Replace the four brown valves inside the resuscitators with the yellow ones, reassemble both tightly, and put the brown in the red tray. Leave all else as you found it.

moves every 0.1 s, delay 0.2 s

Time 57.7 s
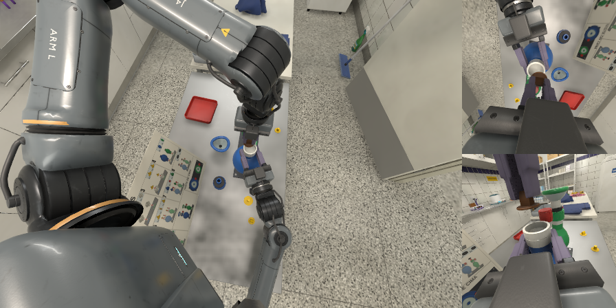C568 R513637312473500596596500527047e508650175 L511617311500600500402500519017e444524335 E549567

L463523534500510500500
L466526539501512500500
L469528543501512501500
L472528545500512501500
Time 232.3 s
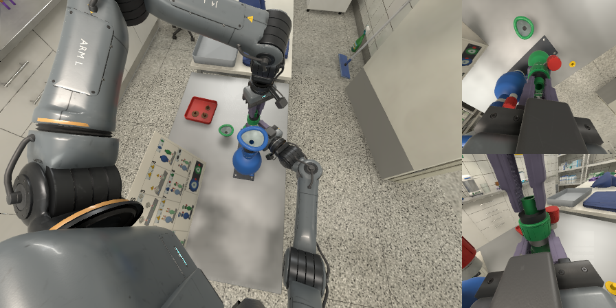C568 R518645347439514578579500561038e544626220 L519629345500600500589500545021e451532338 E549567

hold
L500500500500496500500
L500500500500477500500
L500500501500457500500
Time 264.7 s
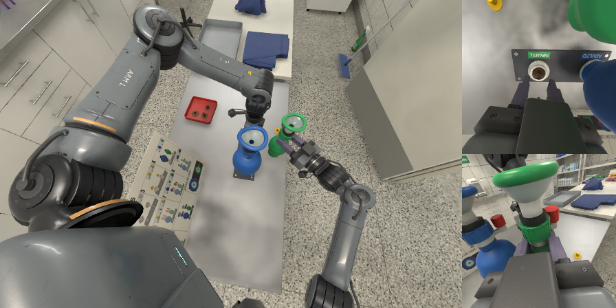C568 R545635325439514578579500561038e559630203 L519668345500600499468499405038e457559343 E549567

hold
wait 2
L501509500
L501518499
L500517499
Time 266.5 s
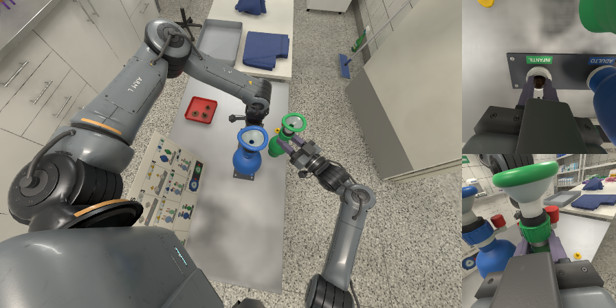C568 R545635325439514578579500561038e559630203 L520677345500600500468499405015e459565342 E549567

hold
L500491500
L499482500
L496476504
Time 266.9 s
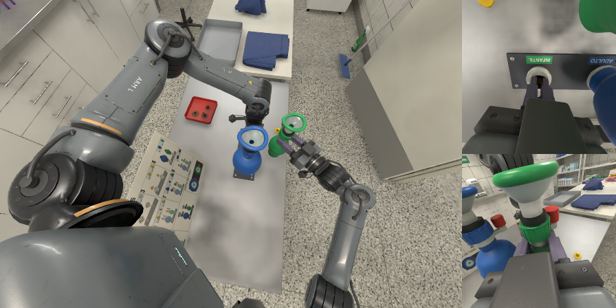C568 R545635325439514578579500561038e559630203 L520675344500600500468499405011e459564343 E549567

L491475508500499500500
L479478517500498500500e475486505
L468483527500498500500e468486505
L459488535500497500500e458498506
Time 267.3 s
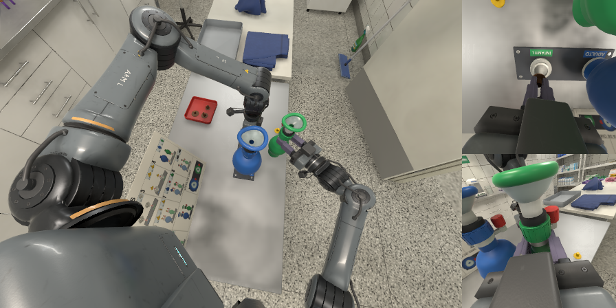C568 R545635325439514578579500561038e558630203 L517666347500600500468500405011e454560344 E549567

Re497501502 L456493538500497500500
L454497539500497500500
L454498539500496500500
L454499539500496500500
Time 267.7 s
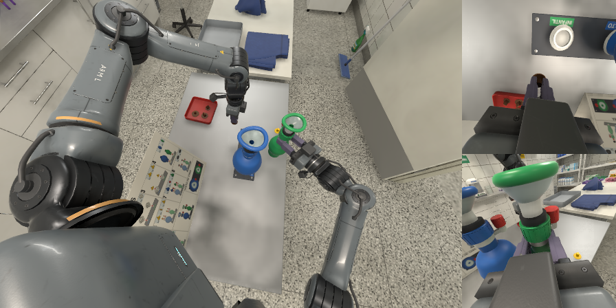C568 R545635325439514578579500561038e558630203 L499662362500600500472500404011e437558346 E549567

L455501539500497501500e472508498
L454502539501496501500e477509497
L454504539501496500500e479504497
L454507538500497500500e485506498
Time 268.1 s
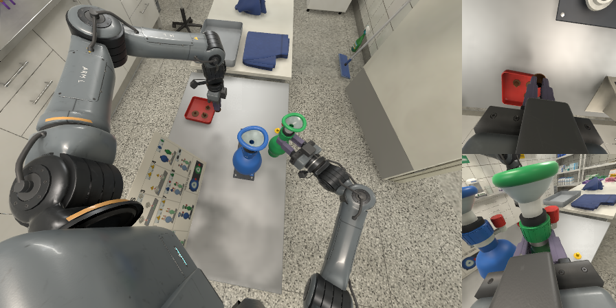C568 R545635325439514578579500561038e558630203 L478661379500600499478499402011e423560345 E549567

L456510537500497500500e491510499
L462514533501497500500e497511500
L469518527501498500500e503511501
L481521516e507511501
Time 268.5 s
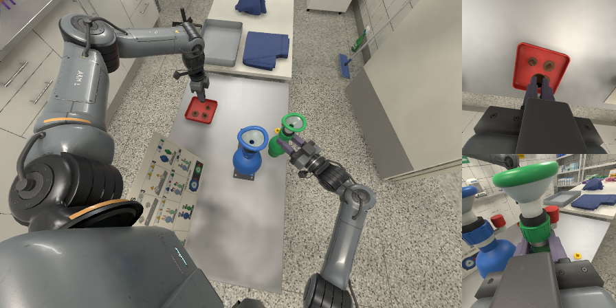C568 R545635325439514578579500561038e558630203 L458665396500600499483499401011e416563344 E549567

Re500502500 L492522507500499500500e508512501
L499517503
L500509501
L500503500
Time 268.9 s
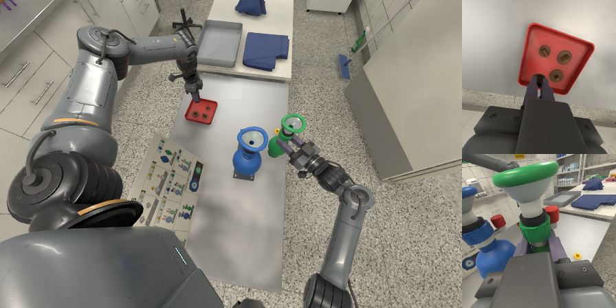C568 R545635325439514578579500561038e558630203 L451675402500600499485499401011e419569345 E549567

hold
hold
hold
hold
L500510500
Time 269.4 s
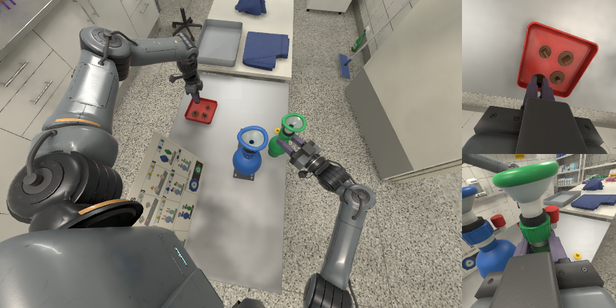C568 R545635325439514578579500561038e558630203 L451676402500600500485500401011e420570345 E549567

L499521500
L500521499
L500514500
L500509500
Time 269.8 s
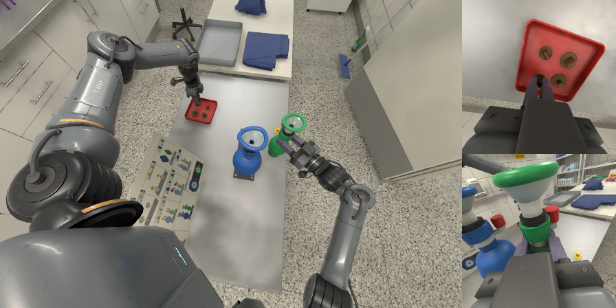C568 R545635325439514578579500561038e558630203 L451682401500600499485499401011e421572345 E549567

L500507501501500500523
L500504500
hold
hold
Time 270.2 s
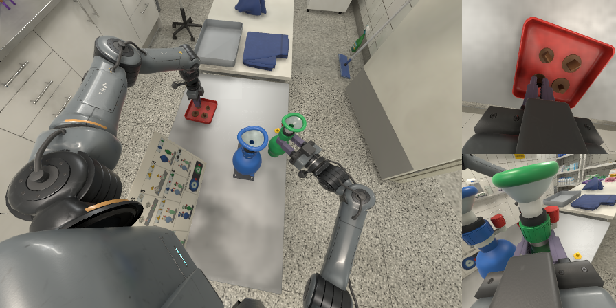C568 R545635325439514578579500561038e558630203 L451686402500600500485500401011e423575345 E549567

hold
hold
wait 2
L500492501
L500482500500500500504
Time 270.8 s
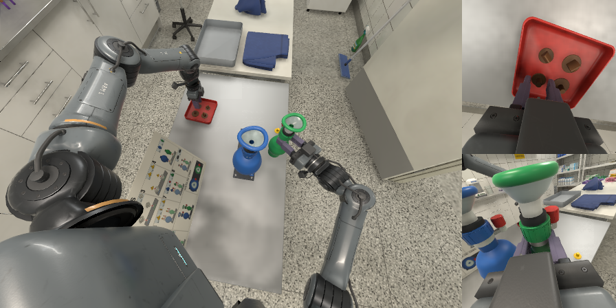C568 R545635325439514578579500561038e558630203 L451686401500600500485500401034e423575345 E549567

L503476499
L508475498
L521477493499499499500
L535480488499498498500
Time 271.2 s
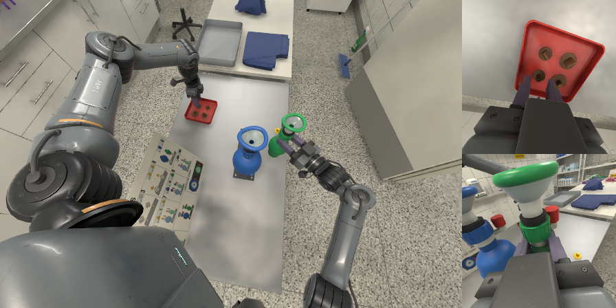C568 R545635325439514578579500561038e558630203 L451679401500600500485500401034e420572345 E549567

L547484483500498497500e509491502
L554488481500498497500e515492502
Re501501500 L557491480500498496500e521496503
L557493479500497496500
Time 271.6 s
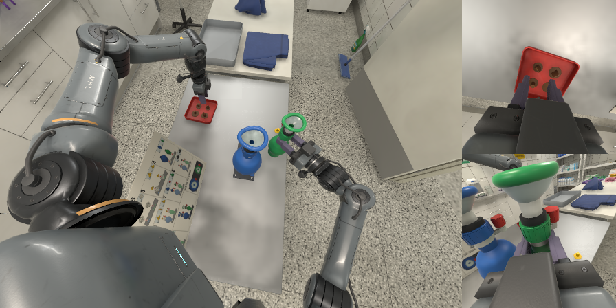C568 R545634325439514578579500561038e558631203 L468669395504600500487501401038e423566345 E549567

L558495479499497495500
L558498479499498496500
L557497479500497496500
L558497479500497495500
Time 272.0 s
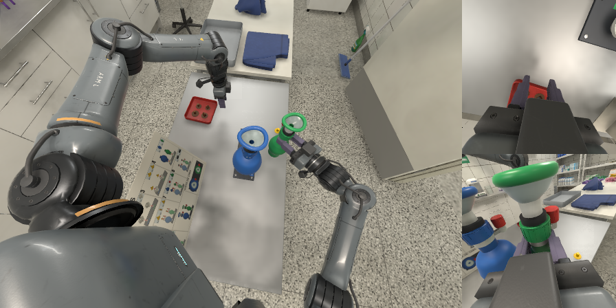C568 R545635325439514578579500562038e558630203 L490667387509600500491501400038e431566346 E549567

L558498480499497495500e535503497
L558499480499497495500e537503495
L559500479500497495500e538504493
L558502479500498496500
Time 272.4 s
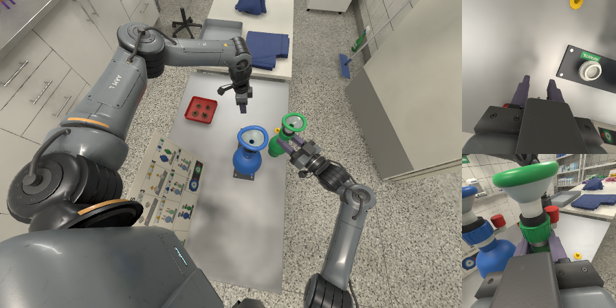C568 R545635325439514578579500562038e558630203 L519666377516599500496500400038e450569345 E549567

L557504479500498496500
L555507480500498496500
L549511483500498497500
L540514486500498497500
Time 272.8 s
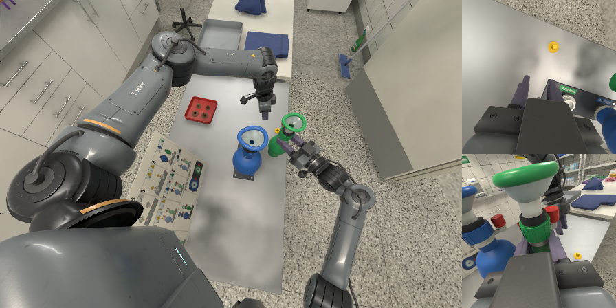C568 R545635325439514578579500561038e558630203 L542667369522598500499500400038e463571341 E549567

L524518491
L511520496
L503516500
L501509501500500499500
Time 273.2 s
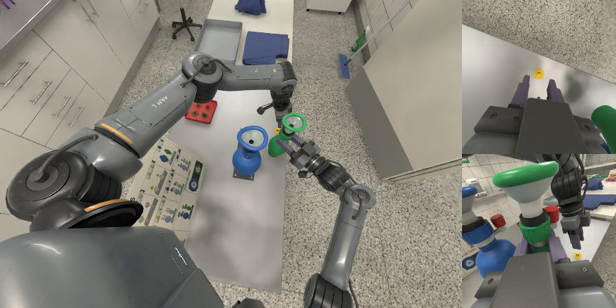C568 R545635325439514578579500561038e558630203 L559673363525597500502500400038e478578333 E549567

L500504501
L500501500
hold
hold
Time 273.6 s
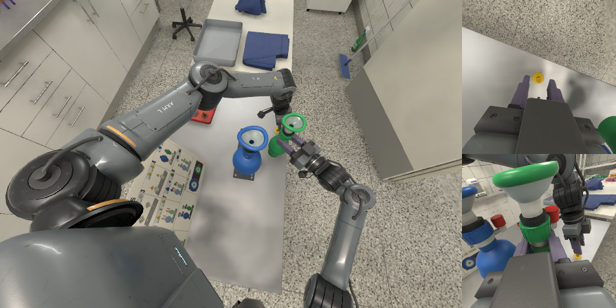C568 R545635325439514578579500561038e558630203 L560678363526597500502500400038e481581331 E549567

hold
L501508500
L501516499
L501517498
L500512500
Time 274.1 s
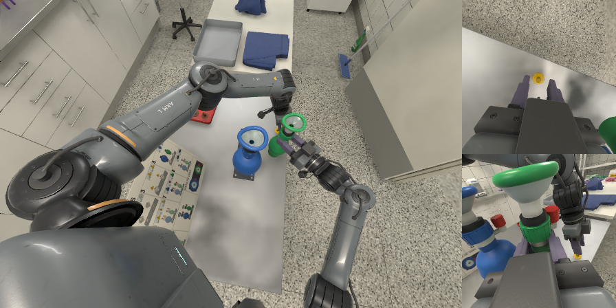C568 R545635325439514578579500561038e558630203 L560679363526596501502500400038e481582330 E549567

L500509501
L500507501
hold
hold
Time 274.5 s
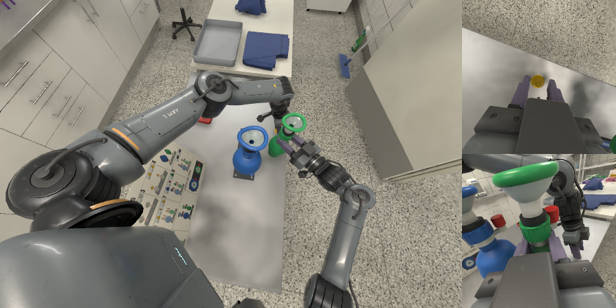C568 R545635325439514578579500561038e558630203 L560685363526597500502500400038e484587327 E549567

L500500500500500500462
hold
hold
hold
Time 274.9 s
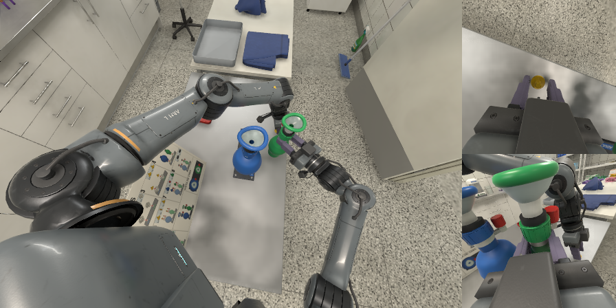C568 R545635325439514578579500561038e558630203 L560686363526597500502500400038e484587327 E549567

hold
hold
hold
hold
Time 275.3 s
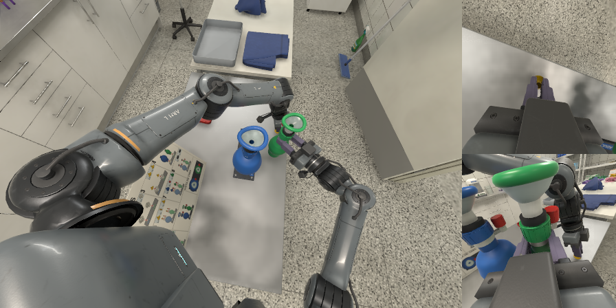C568 R545635325439514578579500561038e558630203 L560686362526597500502500400011e484587327 E549567

L500491500
L500481500
L498473501
L494470498500501500500e483477517
L482469492500503501500
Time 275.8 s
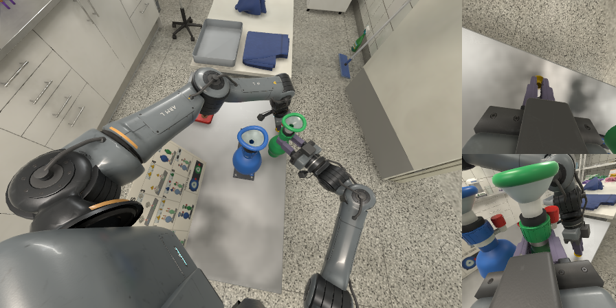C568 R545635325439514578579500561038e558630203 L560680362526596501502500400011e482584329 E549567

L468470486499505501500
L456474481499506500500
L449479478499506500500
L446485476499506500500e442487516
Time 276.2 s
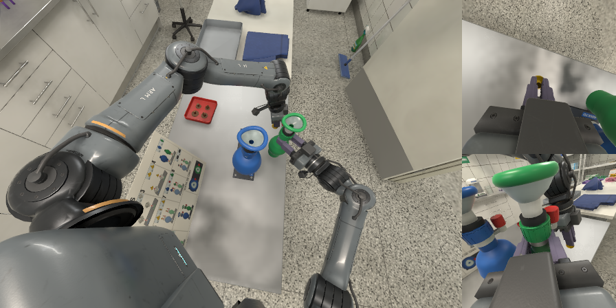C568 R545635325439514578579500561038e558630203 L550667358526597499497500400011e468574338 E549567

L449490476499506500500e447490510
L457499480499506500500e458495505
L467508485500504501500e471503502
Re499500500 L482516492500502501500e486507500
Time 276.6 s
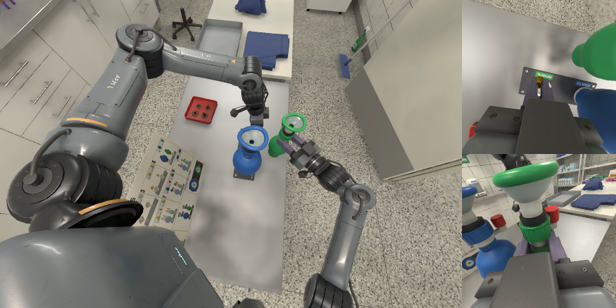C568 R545635325439514578579500561038e558630203 L528661348526596497488500401011e443568346 E549567

L492520496e495510499
L498516499e500506499
L499512500500501500500e502503500
hold
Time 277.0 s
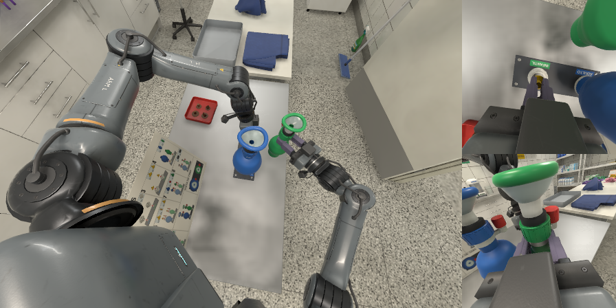C568 R545636325439514578579500562038e558630203 L520670344525597496485500401011e435572346 E549567

hold
hold
hold
hold
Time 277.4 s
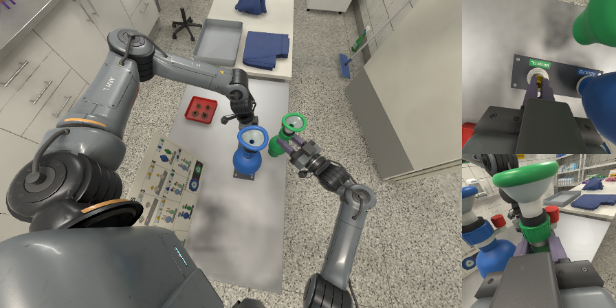C568 R545635325439514578579500561038e558630203 L520669344525597496484500401011e435571346 E549567

hold
L501504500501500508500
L501509500502500515500
L503508500503500514500
L502507500502500510500
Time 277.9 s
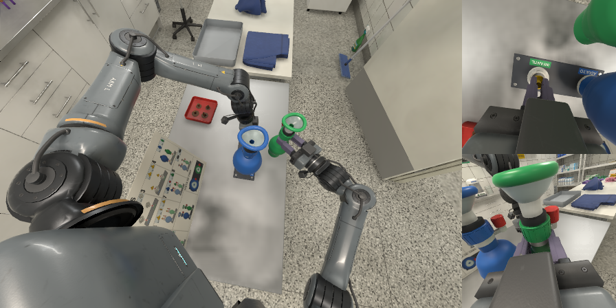C568 R545635325439514578579500561038e558630203 L520670345521598496485499401011e439571346 E549567

L500505500501500506500
L500504500
L502503500
L503502500500500498500
